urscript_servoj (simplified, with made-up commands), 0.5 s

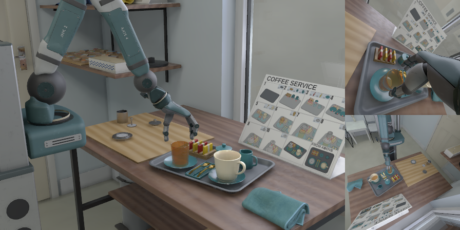R joints 21 18 141 -16 -2, 456 -137 112, 0 -2 -100, 94 -34 0, 75, tips 15 1 124, 21 93 126, 4 88 125. Torso joints 623. Base. Camera -287 -1201 586, 53 79 -29, 83 -56 -2
servoj([0.3659, 0.3184, 2.4526, -0.2774, -0.0269])
rq_move(56)
set_thumb([0.015, 0.001, 0.124])
set_index([0.021, 0.093, 0.126])
set_middle([0.004, 0.088, 0.125])
set_torso([0.623])
set_base([0.000, 0.000, 0.0000])

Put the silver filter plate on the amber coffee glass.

rq_move(65)
set_thumb([0.015, -0.012, 0.123])
set_index([0.015, 0.106, 0.124])
set_middle([0.006, 0.043, 0.077])
set_base([0.000, 0.000, 0.0003])
